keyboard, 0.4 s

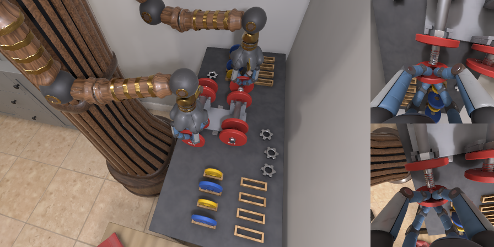R -41 703 406, 0 100 0, 36 0 -93, 16, tips 0 -18 176, 16 -4 175, -3 18 175, -18 4 175. L 196 704 676, 0 100 0, -78 0 -63, 16, tips 0 18 176, 16 4 175, -3 -17 175, -18 -4 176. Base. Camera 1621, -8 84 54, 100 9 0

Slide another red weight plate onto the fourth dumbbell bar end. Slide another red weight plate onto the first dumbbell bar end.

R> d3 f1 w11 q4 x15 middle 1 0 0 L> a3 s12 i1 e4 x15 middle 1 0 -1
